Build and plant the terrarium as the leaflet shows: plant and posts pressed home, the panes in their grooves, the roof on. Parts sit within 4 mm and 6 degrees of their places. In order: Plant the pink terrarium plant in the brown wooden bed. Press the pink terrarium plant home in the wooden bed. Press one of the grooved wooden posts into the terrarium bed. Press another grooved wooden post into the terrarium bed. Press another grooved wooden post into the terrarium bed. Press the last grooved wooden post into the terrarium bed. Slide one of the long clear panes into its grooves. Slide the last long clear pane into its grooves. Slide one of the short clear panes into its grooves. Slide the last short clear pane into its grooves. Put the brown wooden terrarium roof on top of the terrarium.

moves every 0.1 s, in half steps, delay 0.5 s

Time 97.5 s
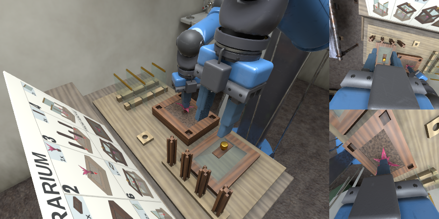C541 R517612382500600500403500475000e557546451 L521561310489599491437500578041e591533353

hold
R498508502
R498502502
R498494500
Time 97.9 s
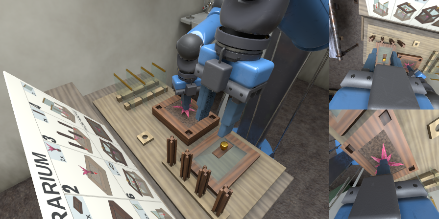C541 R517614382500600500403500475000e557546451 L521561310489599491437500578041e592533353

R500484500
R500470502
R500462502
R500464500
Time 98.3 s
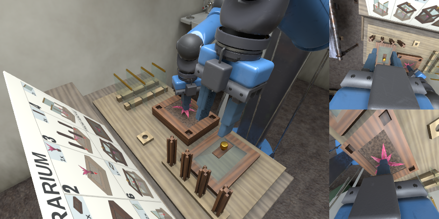C541 R517614382500600500403500475000e557546451 L521561310489599491437500578041e592533353

R500474500
R500486500
hold
hold
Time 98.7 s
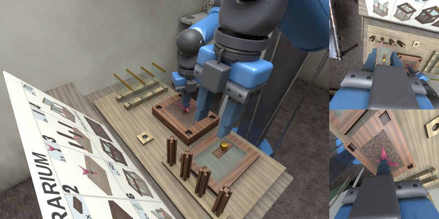C541 R517610382500600500403500475000e557546452 L521561310489599491437500578041e591533353

hold
R502484500 L495508507
R498466500 L487518517
R481448510 L475536531
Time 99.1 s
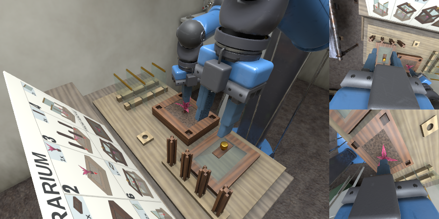C541 R517605382500600500403500475000e557546452 L521561310489599491437500578041e591533353

R459436522500496500511 L465550543
R433450535498488498500 L459560553
R415476545495482497518 L455564555
R406492550495482497500 L455568555
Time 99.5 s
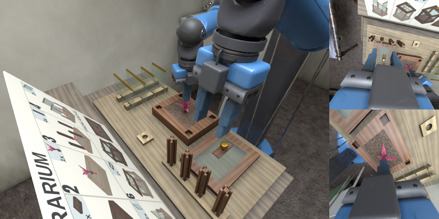C541 R517603382500600500403500475000e557546452 L520563311489599491437500578041e591533354

R404500551495484497511 L459566551
R403502549496484499500 L469562539
R403502549496484499507 L480554524
R404502551496484499500 L490542510
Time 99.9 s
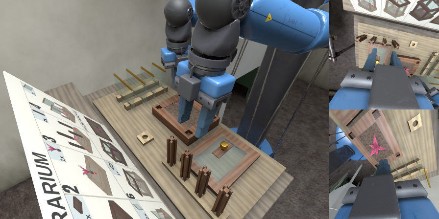C541 R506592388501600498405500469008e555546451 L512574321489599491437500578041e590533358

R404502551496482499500 L496530503
R403502549496482499500 L500516502
R403502549496484499500
R408502550496486499500
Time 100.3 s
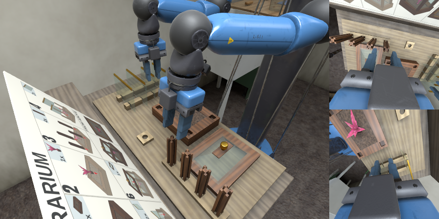C541 R485591399504600494410501457032e548545449 L504589330489599491437501578041e587532361

R415500545496486499500
R437498532496488499500
R461498520
R483500509500498502500
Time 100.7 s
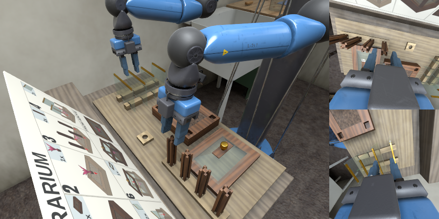C541 R464592410507599491416501446033e535541446 L504594331489599491437500578041e586532362

hold
hold
L500500500
hold
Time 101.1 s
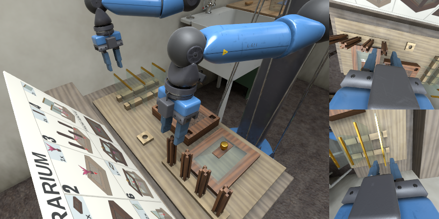C541 R448592418510599488422500438033e520535447 L503594331489599491437500578041e586532362

hold
L500510500
L500522500
L500542500
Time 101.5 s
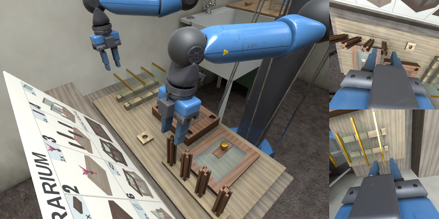C541 R446592419509599488422500437033e518534447 L504594331489599491437500578041e586532362

L500558502
L500560502
L498550500
L498536500
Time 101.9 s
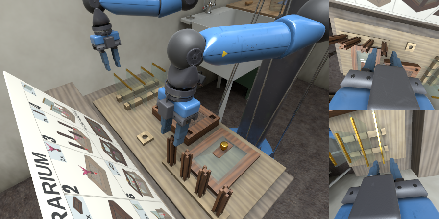C541 R446592419509599488422500438033e518534447 L503596331489599491437500578041e586532362

L500526502
L502512502
hold
hold
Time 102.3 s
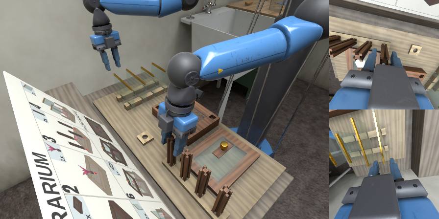C541 R446592419509599488422500438033e518534447 L503608331489599491437500578041e584530361

L500500500500500500460
L500500500500500500460
L500498500500500500460
L500498500500500500462
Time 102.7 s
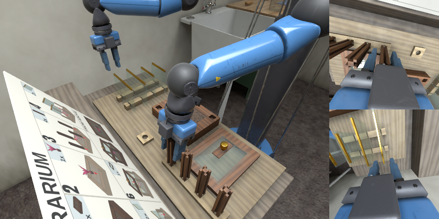C541 R446592419509599488422500438033e518534447 L503613331489599491437500578041e582529361

hold
hold
L500500500
hold
hold
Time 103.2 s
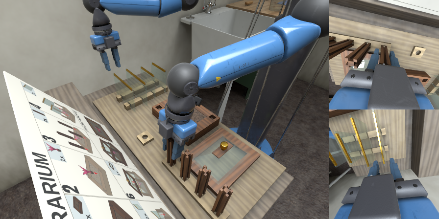C541 R446592419509599488422500438033e518534447 L503613331489599491437500578023e582529361

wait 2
L500486500
L500470500
L500450500
L501434506
L495430529
L490438557
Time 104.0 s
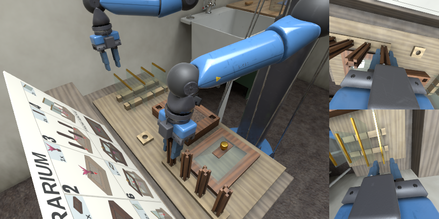C541 R446592419509599488422500438033e518534447 L503613331489599491437500578023e582529361

L485462582
L480488599
L479500606
L481500605
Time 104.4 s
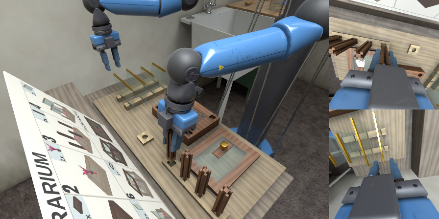C541 R446592419509599488422500438033e518534447 L503602332488599491437500578023e585531362

L481498603
L481498603
L481500601
L483506595
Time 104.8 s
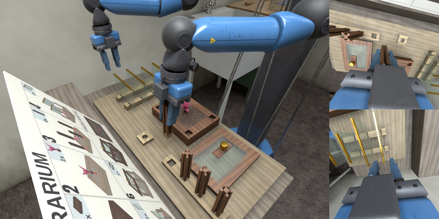C541 R446592419509599488422500438033e518534447 L500594348489599490437500578023e585532369

L486516576
L491526551
L495530525
L498528511
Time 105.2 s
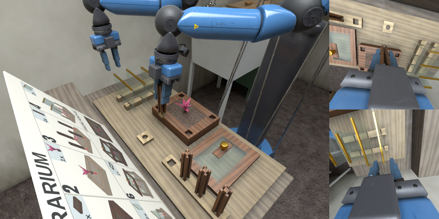C541 R446592419509599489422500438033e518534447 L495594371489599490437501578023e582531377

L500516502
hold
hold
hold
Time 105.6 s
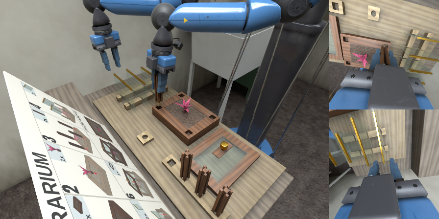C541 R446592419509599488422500438033e518534447 L492597388489599490437501578023e577527384

L500500500
L500504500
L500508500500502502500
L500510502
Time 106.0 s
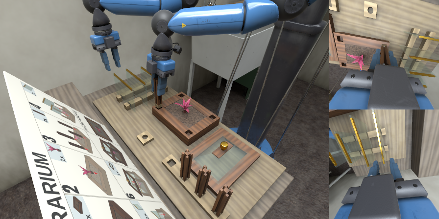C541 R446592419509599488422500438033e518534447 L492601389489599491437500578023e576526385

L500510502
L500508500
L500510500
L500510500
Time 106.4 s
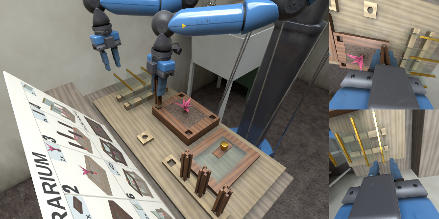C541 R446592419509599488422500438033e518534447 L492602389489599491437500578023e576526385

L500510500
L500510500
L500510500
L500512500
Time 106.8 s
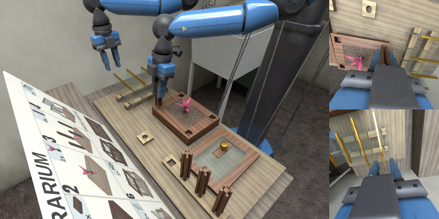C541 R446592419509599488422500438033e518534447 L492604389488599491438500578023e576526385

L502516500
L502520500
L502524500
L498500498500500500500
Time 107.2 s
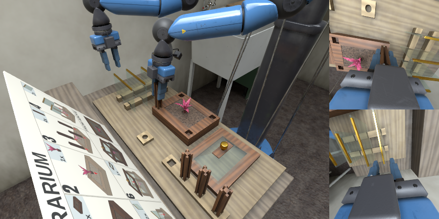C541 R447592419509599488422500438033e518534447 L492606390488599491438500578023e575525385

L498500498
hold
hold
hold
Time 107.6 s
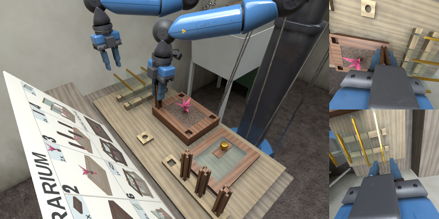C541 R447592419509599488422500438033e518534447 L492607390487599490438500578023e574524385

hold
hold
hold
hold
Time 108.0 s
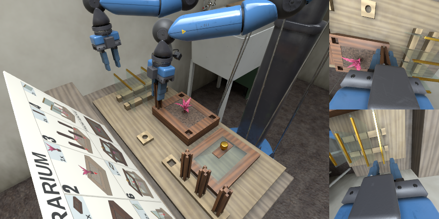C541 R447592419509599488422500438033e518534447 L492607389487599490438500578023e575525385

hold
hold
L500500500500500500500
hold
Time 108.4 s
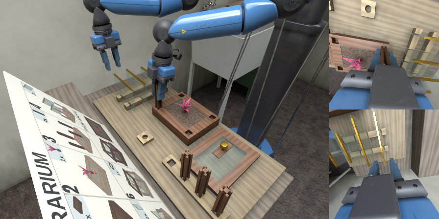C541 R447592419509599488422500438033e518534447 L492607389487599490438500578023e575525385

hold
hold
hold
hold
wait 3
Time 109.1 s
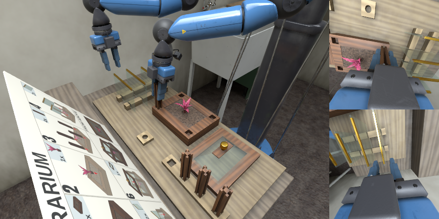C541 R446592419509599488422500438033e518534447 L492607389487599490438500578023e575525385

hold
hold
hold
L500500500500500500519
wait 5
L500484500
L498464500
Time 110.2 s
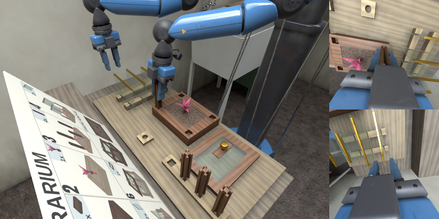C541 R446592419509599488422500438033e518534447 L492607389487599490438500578031e575525385

L498438500502500500500
L501418496
L509416474502500498500
L515428450501500496500
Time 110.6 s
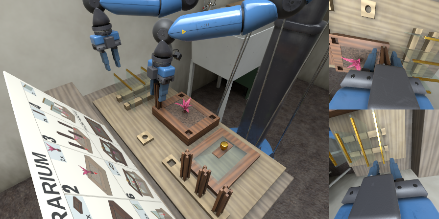C541 R446592419509599488422500438033e518534447 L492607389487599490438500578042e575525385

L524458424503500493500
L529486405505500493500
L533504396504500491500
L531506394504500491500
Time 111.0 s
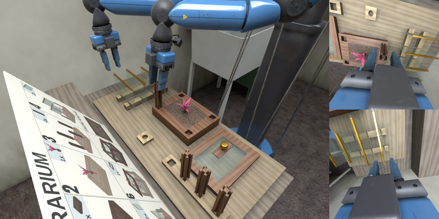C541 R446592419509599488422500438033e518534447 L491592389487599491438499578042e578528384

L531504396505498493500
L532504398505498493500
L532506398505500493500
L532506398505500493500
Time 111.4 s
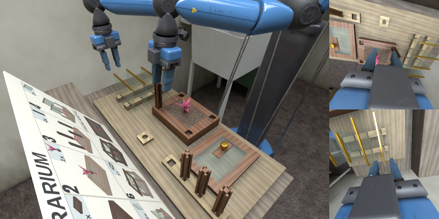C541 R446592419509599488422500438033e518534447 L498585368493600494438500578042e582531375

L532506398504500491500
L530508401505500493500
L525518416505500495500
L521530437503500495500
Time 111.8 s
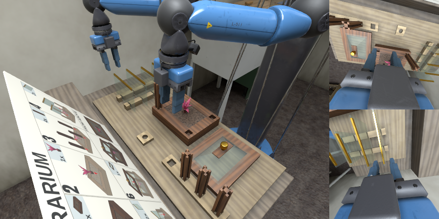C541 R446592419509599488422500438033e518534447 L504586348497600498437500578042e583531368

L512534465
L504530487
L502516498
L500504500
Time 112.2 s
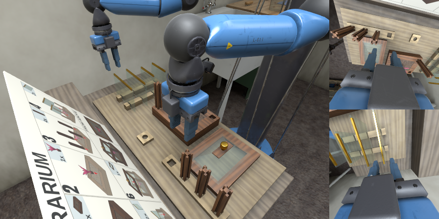C541 R446592419509599488422500438033e518534447 L511588327502600503438499578042e583529358

hold
hold
L502510500
L502524502
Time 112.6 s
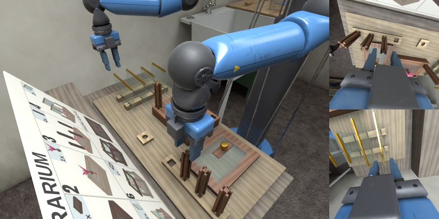C541 R446592419509599488422500438033e518534447 L513595320504600504438500578042e582526353

L502544502
L500558502
L502558500
L500548500500500500500
L500536500
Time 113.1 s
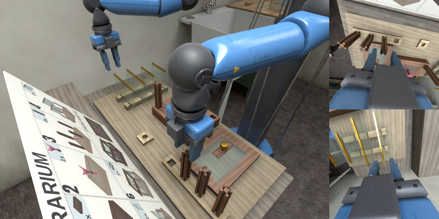C541 R446592419509599488422500438033e518534447 L513596320504600504438500578042e581526353

L500524500
L500512500
L500502500
hold
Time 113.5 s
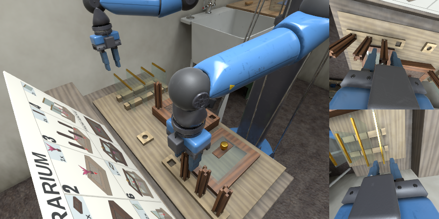C541 R446592419509599488422500438033e518534447 L513607320504600504438500578042e579524351

L502500502500500500460
L500500500500500500460
L500500500500500500460
hold
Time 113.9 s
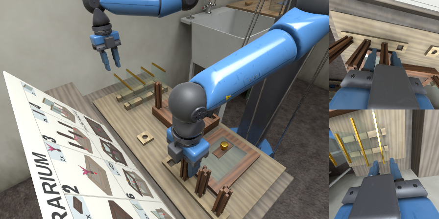C541 R446592419509599488422500438033e518534447 L513613320504600504438500578042e576521350

L502500500500500500472
hold
hold
hold
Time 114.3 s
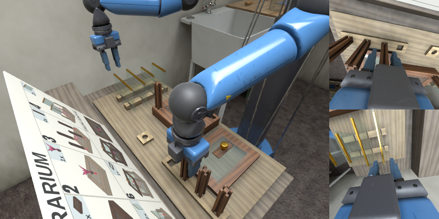C541 R446592419509599488422500438033e518534447 L513613320504600504438500578042e576521350

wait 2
L500486502
L500468502
L500448500
L502432500
L501412504
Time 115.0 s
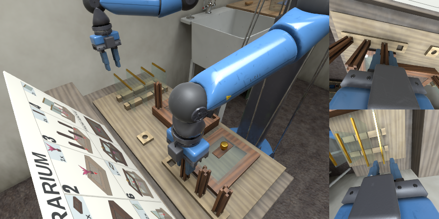C541 R446592419509599488422500438033e518534447 L513613320504600504438500578023e576521350

L500404512
L502418540
L502442573
L504472595
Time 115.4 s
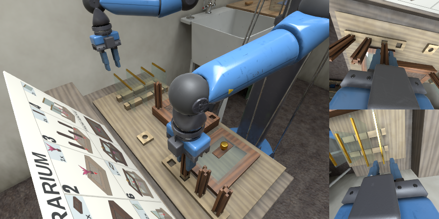C541 R446592419509599488422500438033e518534447 L513607320504600503438500578023e579525352

L504492607
L502500609
L502500607
L504500607
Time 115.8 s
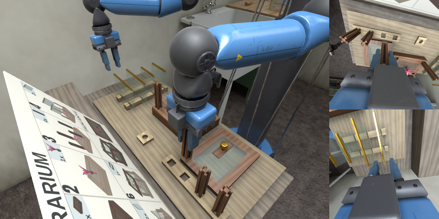C541 R446592419509599488422500438033e518534447 L513588324504600503438500578023e584529355

L504500607
L502500607
L502500607
L504500607
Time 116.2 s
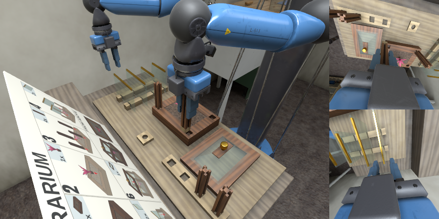C541 R446592419509599488422500438033e518534447 L514584346504600503438500578023e588534365

L504498605
L504498605
L503502603
L502510587
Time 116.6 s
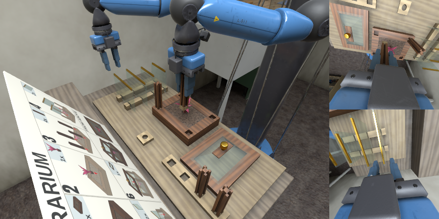C541 R446592419509599489422500438033e518534447 L514584369504600503438500578023e591536374

L502520565
L501534538
L499544518500500502500
L499550506
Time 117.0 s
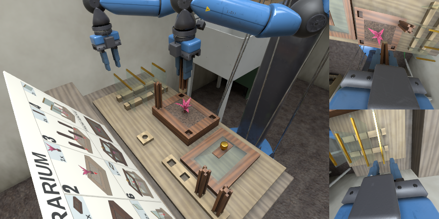C541 R446592419509599488422500438033e518534447 L515584393504600503438500578023e591536382

L500550500
L502542500500500500500
L500530500
L500516500
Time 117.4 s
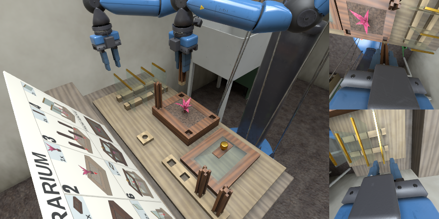C541 R446592419509599488422500438033e518534447 L515589408505600503438500578023e590535387

hold
hold
hold
hold
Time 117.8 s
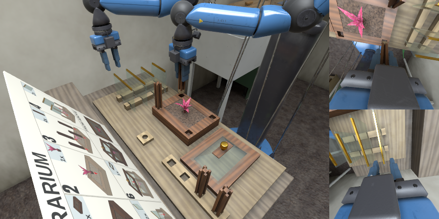C541 R446592419509599488422500438033e518534447 L515600408504600503437500578023e590535388

hold
L502502502
L504506501
L504508501
L502510502
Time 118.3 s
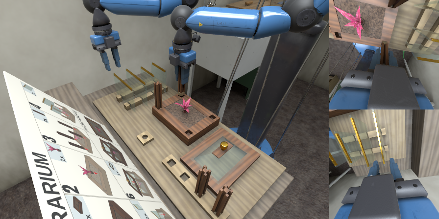C541 R446592419509599488422500438033e518534447 L515602408504600503438500578023e590535388

L500510500
L500510500
L500510500
L500510500
L500510500
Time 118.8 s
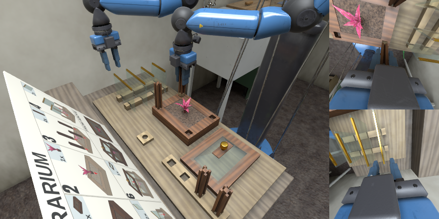C541 R446592419509599488422500438033e518534447 L516603409504600503438500578023e590535388

L500510500
L500510500
L502514500
L502518500
